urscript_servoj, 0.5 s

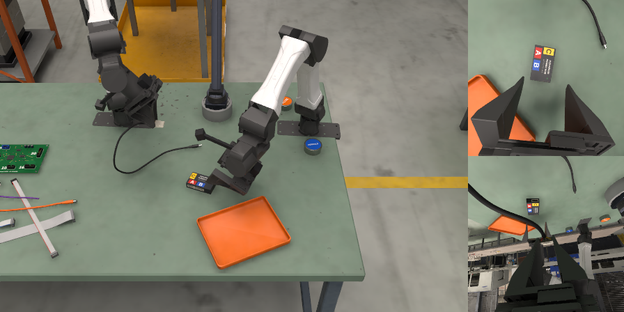R joints 22 -14 105 70 53 -61, 273 -139 188, 1 65 -76, -100 1 0, 23. L joints 28 17 106 52 64 101, 326 30 67, -14 -42 -90, -95 31 0, 75. Camera 1179 157 988, -70 -6 -71, -8 100 -1
servoj([0.3808, -0.2379, 1.8304, 1.2285, 0.9313, -1.0706]) # right
rq_move(176) # right
servoj([0.4902, 0.2953, 1.8510, 0.9096, 1.1224, 1.7696]) # left
rq_move(0) # left

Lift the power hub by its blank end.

rq_move(191) # right
servoj([0.4982, 0.3556, 1.9044, 0.7765, 1.1002, 1.7929]) # left
